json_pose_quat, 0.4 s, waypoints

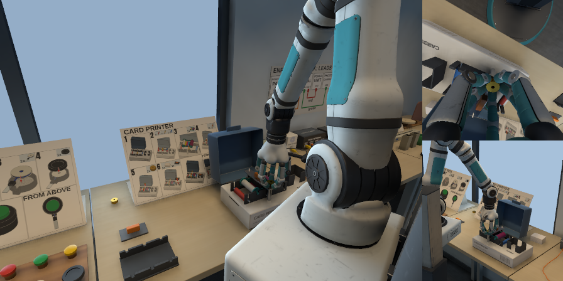R 311 -203 142, 0 0 -100, 72 70 0, 20, tips 0 -18 146, 17 -6 146, 11 15 146, -11 14 147, -17 -5 147. Base. Camera -18 434 567, 64 -67 -37, -72 -69 1
{"arm": {"position": [0.311, -0.203, 0.142], "rotation": [0.001, 0.389, 0.921, -0.002], "gripper": 0.020, "thumb": [0.000, -0.018, 0.146], "index": [0.017, -0.006, 0.146], "middle": [0.011, 0.015, 0.146], "ring": [-0.011, 0.014, 0.147], "little": [-0.017, -0.005, 0.147]}, "base": [0.000, 0.000, 0.000]}

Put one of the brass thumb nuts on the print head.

{"arm": {"position": [0.311, -0.203, 0.143], "rotation": [0.000, 0.742, 0.671, -0.003], "gripper": 0.006, "thumb": [0.000, -0.007, 0.141], "index": [0.003, -0.003, 0.138], "middle": [0.002, 0.002, 0.138], "ring": [-0.001, 0.002, 0.138], "little": [-0.001, -0.002, 0.138]}}
